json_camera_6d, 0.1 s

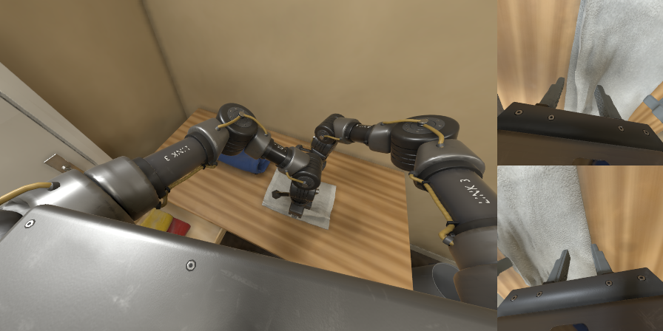R 279 48 791, -4 63 77, 39 -70 60, 40. L 200 181 693, 14 53 83, 39 -81 45, 58. Base. Head 12 56. Camera 1532, 0 -56 -83
{"right": {"position": [0.279, 0.048, 0.791], "rotation": [-0.918, -0.329, 0.220, 0.393, -0.699, 0.597], "gripper": 0.040}, "left": {"position": [0.200, 0.181, 0.693], "rotation": [-0.911, -0.258, 0.322, 0.387, -0.807, 0.447], "gripper": 0.058}, "base": [0.000, 0.000, 0.000], "head": [0.209, 0.979]}

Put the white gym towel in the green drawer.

{"right": {"position": [0.277, 0.045, 0.796], "rotation": [-0.918, -0.329, 0.220, 0.393, -0.699, 0.597], "gripper": 0.040}, "left": {"position": [0.203, 0.184, 0.694], "rotation": [-0.911, -0.258, 0.323, 0.387, -0.807, 0.446], "gripper": 0.058}, "base": [0.000, 0.000, 0.000], "head": [0.211, 0.976]}
